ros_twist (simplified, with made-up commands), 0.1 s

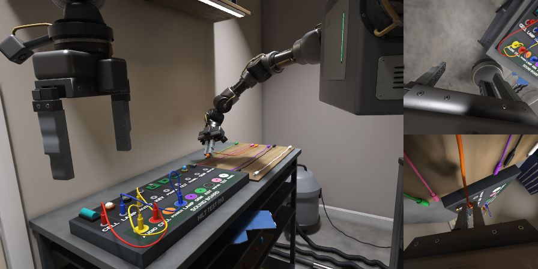R 529 -351 80, -2 80 -60, -94 19 28, 11. L 490 401 284, 0 0 -100, 0 -100 0, 110. Base. Camera 276 676 364, 26 -95 -19, -97 -25 -5

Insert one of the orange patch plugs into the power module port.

right_twist: {linear: {x: 0.036, y: 0.104, z: 0.077}, angular: {x: -0.07, y: 0.85, z: -0.99}}
right_gripper: {position: 0.000}
left_twist: {linear: {x: 0.000, y: 0.000, z: 0.000}, angular: {x: 0.00, y: 0.00, z: 0.00}}
left_gripper: {position: 0.110}
cmd_vel: {linear: {x: 0.000, y: 0.000}, angular: {z: 0.00}}
